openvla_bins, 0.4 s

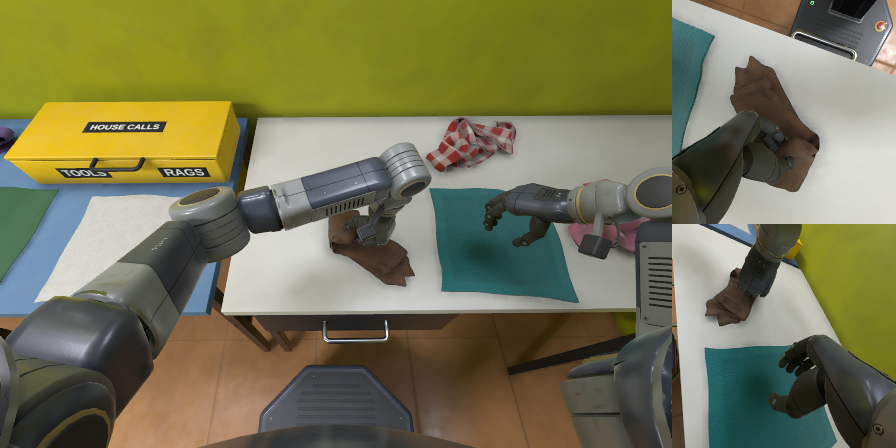R 330 17 596, 0 53 85, -71 -59 38, 40, tips 15 19 125, 21 75 125, 4 74 125, -13 75 122, -28 77 109. L 32 13 680, -64 4 77, -58 -67 -45, 6, tips 16 -38 124, 21 -59 125, 4 -59 125, -12 -55 122, -28 -56 109. Base. Head 0 58. Camera 1404, 0 -53 -85

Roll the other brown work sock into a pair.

128 128 128 128 128 128 107 128 128 128 128 128 128 128 128 128 128 128 128 128 128 128 137 134 130 144 108 145 0 128 128 128 128 128 128 128 128 128 128 128 128 128 128 128 128 128 128 128 128
